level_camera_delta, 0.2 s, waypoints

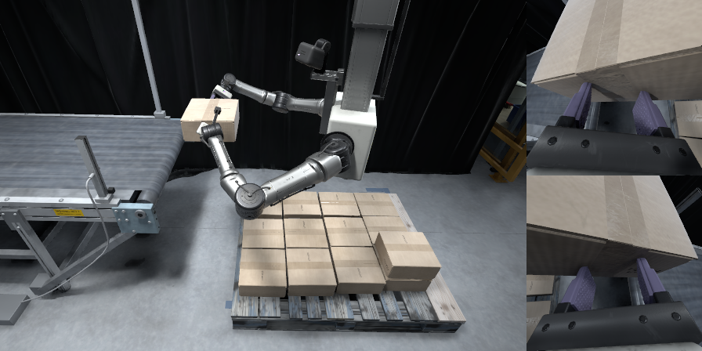R -236 626 1441, -31 44 -85, -82 -57 1, 60. L -239 626 1151, -29 43 85, 82 57 -1, 60. Base. Camera 1621, 1 60 80, 100 -2 0

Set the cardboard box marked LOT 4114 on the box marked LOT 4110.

R498518483499499501499 L500519514501501500499 B500500500
